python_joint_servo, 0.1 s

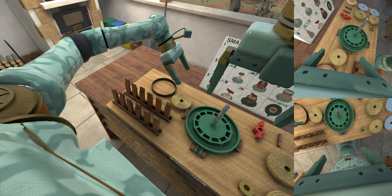R joints 129 14 -91 103 -92 109 -126, 348 0 369, 0 0 -100, 0 -100 0, 110. L joints 83 50 -75 84 137 -82 -29, 550 198 212, 8 -65 -76, -99 -16 4, 110. Torso joints 358. Base. Head 39 49. Camera 120 49 551, 51 41 -76, 63 -78 0
right.servo_j([2.248, 0.238, -1.591, 1.802, -1.611, 1.897, -2.196])
right.gripper.move(0.110)
left.servo_j([1.441, 0.877, -1.301, 1.470, 2.394, -1.424, -0.511])
left.gripper.move(0.110)
torso.move(0.358)
base.move(0.000, 0.000, 0.000)
head.move(0.680, 0.859)

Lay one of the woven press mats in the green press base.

right.servo_j([2.247, 0.238, -1.591, 1.802, -1.611, 1.896, -2.196])
left.servo_j([1.458, 0.852, -1.318, 1.463, 2.385, -1.418, -0.536])
